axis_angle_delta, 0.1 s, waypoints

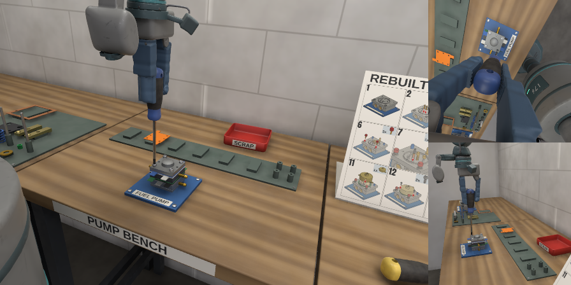R 388 -126 215, 0 2 -100, -100 -6 0, 31. Base. Camera -52 -417 372, 85 30 -43, 36 -93 7

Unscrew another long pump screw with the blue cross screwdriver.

position: -0.1 -0.5 -0.1; rotation: -0.01 -0.02 1.00 29.5; gripper: 0.0
base: 0.0 0.0 0.0
